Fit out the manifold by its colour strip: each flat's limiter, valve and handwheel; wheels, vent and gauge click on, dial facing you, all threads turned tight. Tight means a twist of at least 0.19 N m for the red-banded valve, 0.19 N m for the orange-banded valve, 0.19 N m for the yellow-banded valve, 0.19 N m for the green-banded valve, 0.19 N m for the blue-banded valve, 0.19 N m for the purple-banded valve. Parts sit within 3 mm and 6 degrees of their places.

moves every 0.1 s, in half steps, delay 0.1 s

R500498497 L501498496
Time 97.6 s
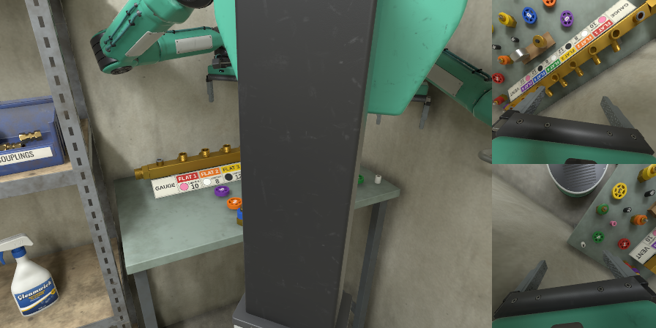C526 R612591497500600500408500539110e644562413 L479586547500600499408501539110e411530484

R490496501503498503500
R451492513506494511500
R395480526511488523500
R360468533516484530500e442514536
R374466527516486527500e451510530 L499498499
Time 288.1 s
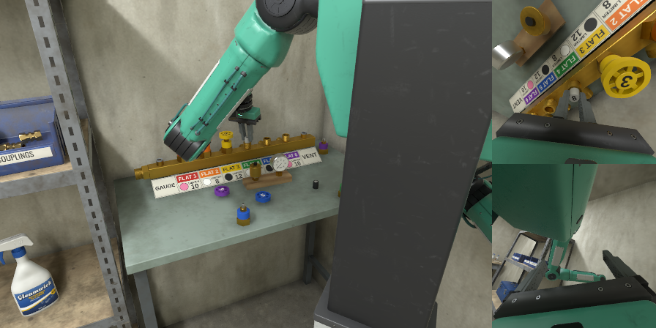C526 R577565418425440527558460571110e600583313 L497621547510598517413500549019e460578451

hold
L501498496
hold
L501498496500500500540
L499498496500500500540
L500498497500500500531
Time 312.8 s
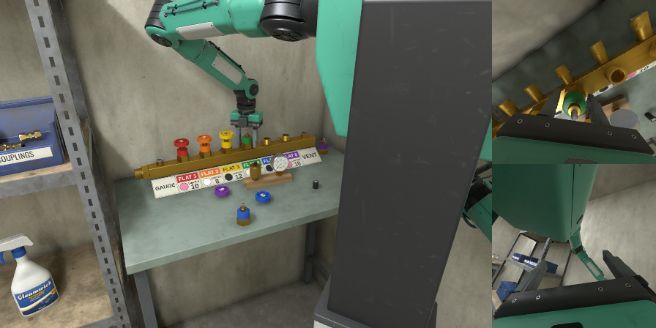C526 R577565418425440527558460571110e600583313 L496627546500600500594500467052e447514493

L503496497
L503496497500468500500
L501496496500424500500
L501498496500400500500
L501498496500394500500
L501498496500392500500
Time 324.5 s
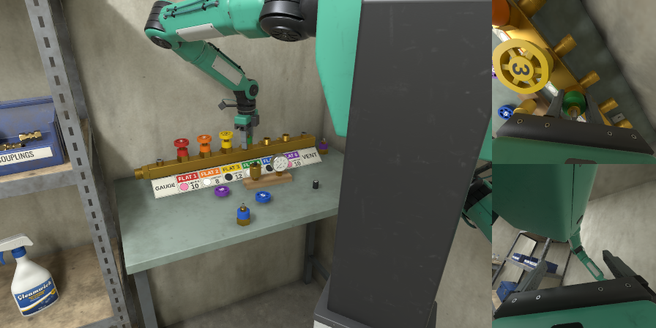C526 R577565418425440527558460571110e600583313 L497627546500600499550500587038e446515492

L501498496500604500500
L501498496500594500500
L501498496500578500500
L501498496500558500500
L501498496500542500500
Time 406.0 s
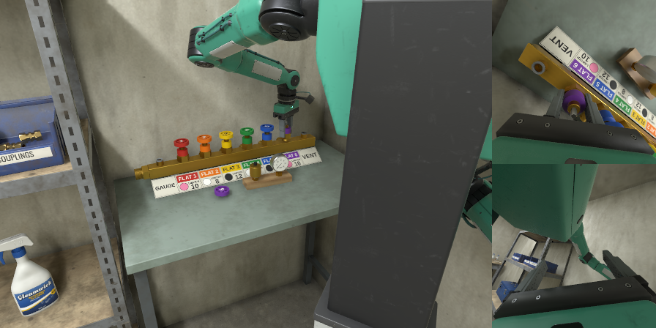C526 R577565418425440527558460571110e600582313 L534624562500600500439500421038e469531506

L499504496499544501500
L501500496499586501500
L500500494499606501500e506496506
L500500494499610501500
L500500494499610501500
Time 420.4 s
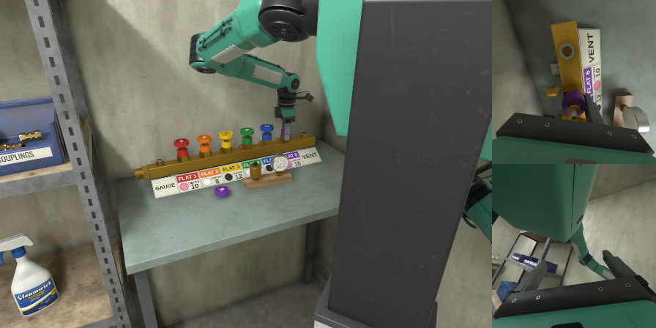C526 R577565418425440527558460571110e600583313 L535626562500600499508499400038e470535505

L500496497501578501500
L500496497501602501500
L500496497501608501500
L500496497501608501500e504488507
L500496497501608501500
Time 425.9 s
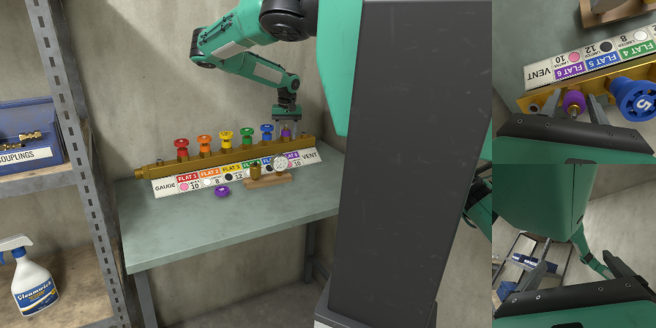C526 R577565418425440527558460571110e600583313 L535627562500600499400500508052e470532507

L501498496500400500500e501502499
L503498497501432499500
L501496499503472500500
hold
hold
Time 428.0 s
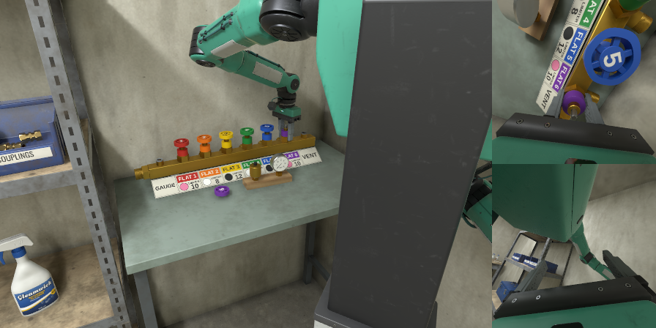C526 R577565418425440527558460571110e600583313 L535627562501600499446501584038e470531507

L500498497501602501500
L500498497501602501500
L500498497501602501500e504496504
L500498497501602501500
L500498497501602501500
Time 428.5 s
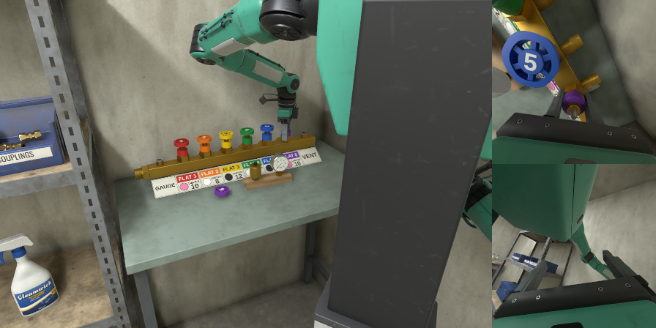C526 R577565418425440527558460571110e600582313 L535627562500600499538501592038e471529508

L500498497501602501500e504496504
L500498497501602501500
L500498497501590501500
L500498497501574499500
L500498497501554499500e501494504
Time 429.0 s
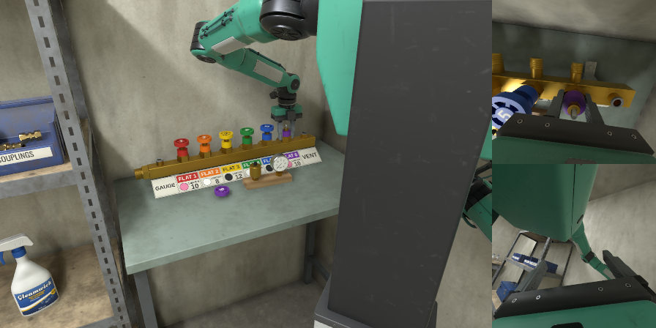C526 R577565418425440527558460571110e600582313 L534627562500600499595500533038e471528509

L500498497501538499500
L500498497501522499500
hold
hold
L500498497501502499532
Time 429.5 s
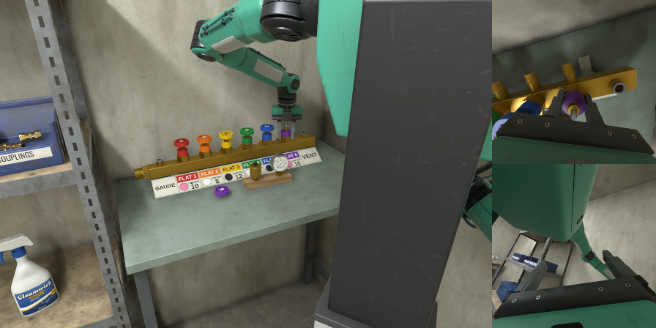C526 R577565418425440527558460571110e600583313 L534627562500600499600500496038e472527509

hold
hold
hold
L503496497
L503482497
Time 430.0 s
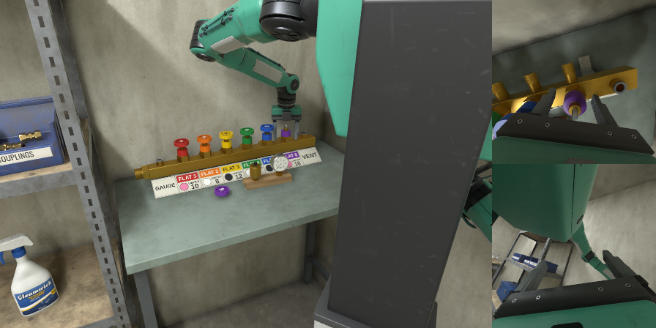C526 R577565418425440527558460571110e600583313 L534627562500600499600500496070e471527509

L501462499
L500438497500498500500
L500420494500494500500
L486414480500484500500
L469420461499472501500
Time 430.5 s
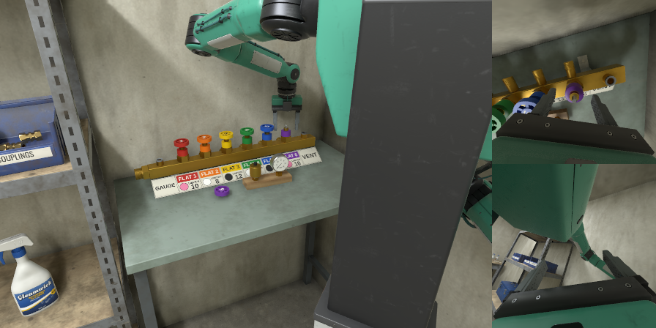C526 R577565418425440527558460571110e600583313 L534618562500600500600500497070e467522508

L447444439499466501500
L435476427500464500500
L430502422500464500500
L430516420500464500500
L433524422500466500500
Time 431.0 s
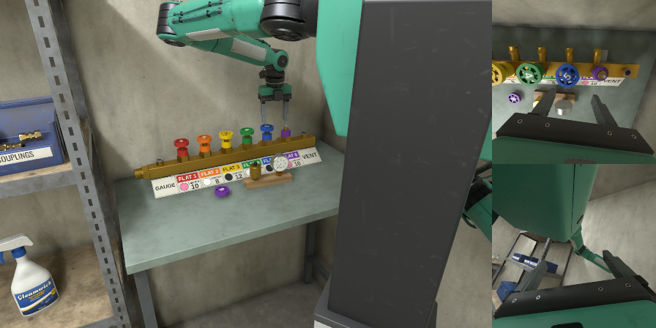C526 R577565418425440527558460571110e600583313 L520604546500600500596500528070e450514496

L433530425500466500500
L433536425499466501500
L435540424497466500500
L436544428500466500500
L438546430500464500500
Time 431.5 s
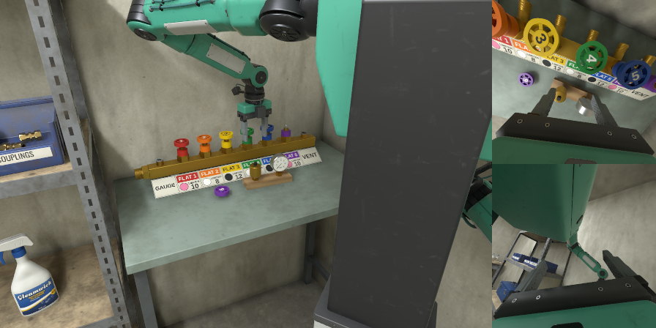C526 R577565418425440527558460571110e600583313 L502614526500600499582500557070e437508482

L439548431500464500500
L438552430500466500500
L440554432500466500500
L442556434500466500500
L452556444500470500500
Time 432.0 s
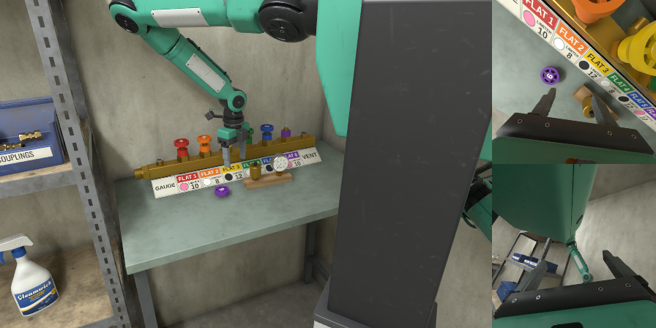C526 R577565418425440527558460571110e600583313 L485628508500600499559500581070e432503474

L460552455500474500500
L473542468500480500500
L484534479500484500500
L494520489
hold
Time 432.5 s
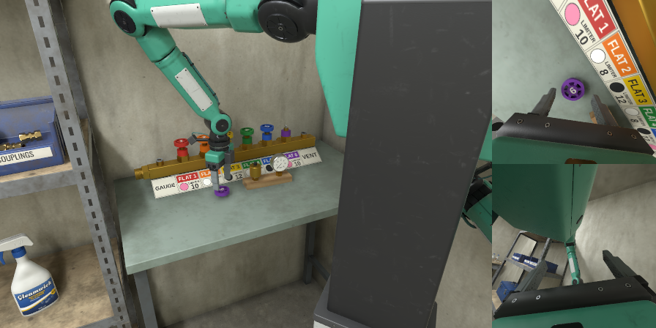C526 R577565418425440527558460571110e600583313 L475641497501600499539500592070e433505475

hold
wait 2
L500498500
L501498501
hold
hold
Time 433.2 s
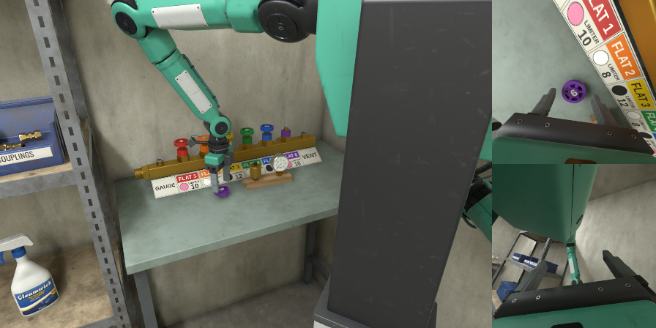C526 R577565418425440527558460571110e600583313 L474642497501600499539500592070e433506476

hold
L501518496
L501534496
L503534497
L503522500
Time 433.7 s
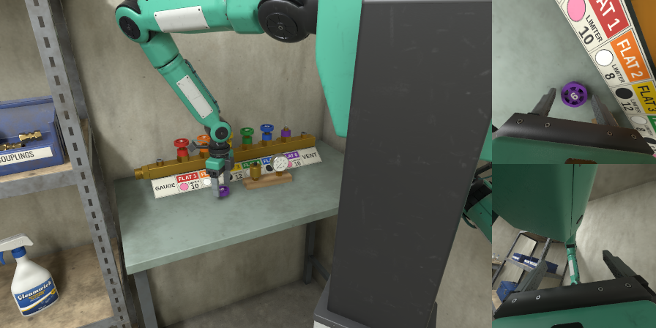C526 R577565418425440527558460571110e600583313 L475647497501600499539500592070e435509478

L501510499
L500502497
hold
hold
L501498499500498500460
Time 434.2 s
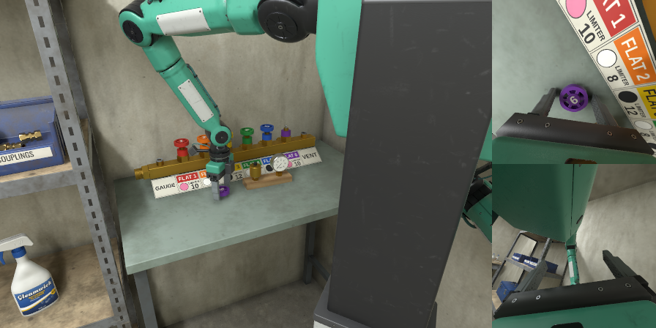C526 R577565418425440527558460571110e600583313 L475649497500600499539500592070e436511479

L501498499500498500460
L501498499501500501460
L503498497501500501490
L501494496500500500490
L500478497500500500490
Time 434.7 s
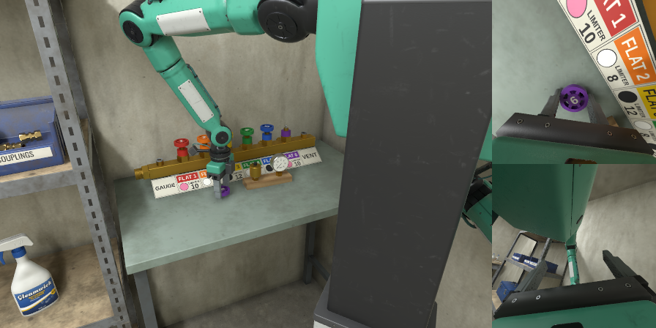C526 R577565418425440527558460571110e600583313 L475649497500600500538500593049e436511479

L501456501500496500500
L507432504500488500500
L516414513500482500500
L528406525500478500500
L538406538500476500500e484474470
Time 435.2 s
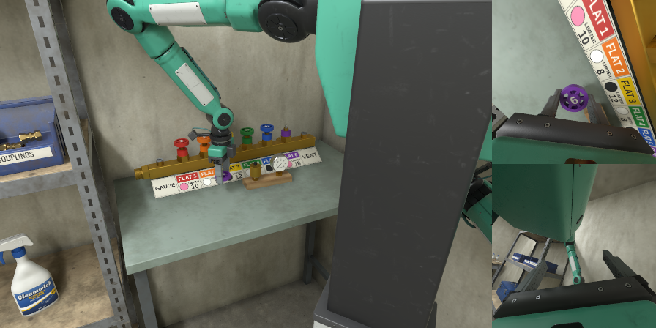C526 R577565418425440527558460571110e600583313 L477633499500600500529500596049e432503474

L550416552500476500500
L557428559500476500500
L564436566500476500500
L570446572500476500500
L572454575500476500500
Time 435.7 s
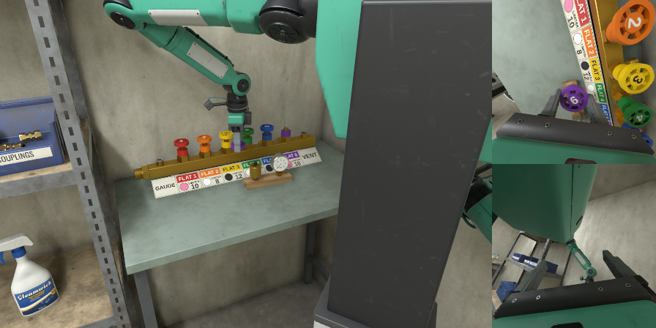C526 R577565418425440527558460571110e600583313 L491613515500600500507500600049e431500472

L574462576500474500500e533532555
L574468576500474500500e541530563
L575474578500476500500
L577478579501476499500
L575484578503476500500
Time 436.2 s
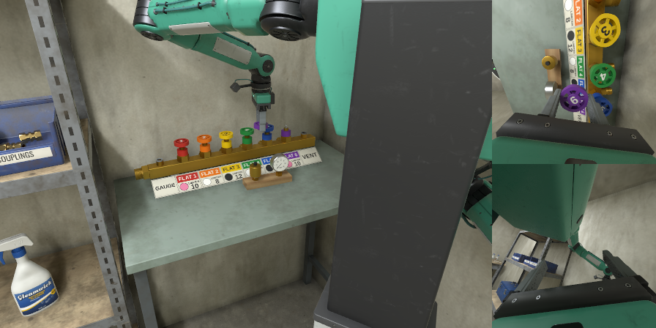C526 R577565418425440527558460571110e600582313 L511605536500600499483501599049e441509487

L574492579501476501500
L574498579500476500500
L567506569501478499500e569524555
L555512555503482500500e562520545
L538516538503486500500e548520531
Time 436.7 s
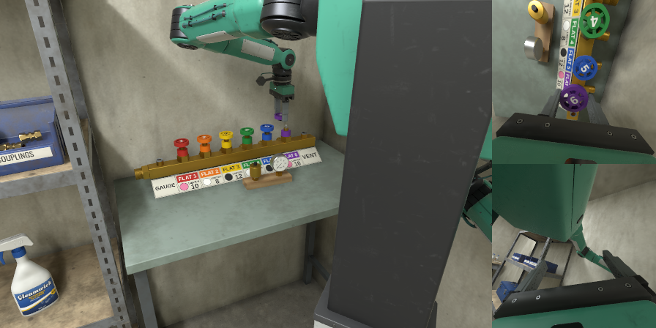C526 R577565418425440527558460571110e600582313 L530605557500600499462501593049e459518503

L523520520501490501500e528514517
L509514506
L503504500
hold
hold
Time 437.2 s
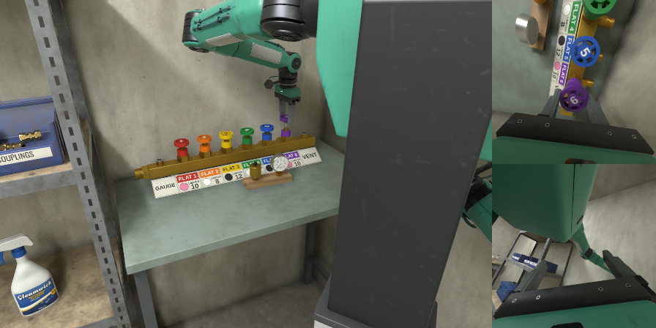C526 R577565418425440527558460571110e600583313 L535609562499600499457500590049e466521508

hold
hold
L499496496
hold
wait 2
L501508499
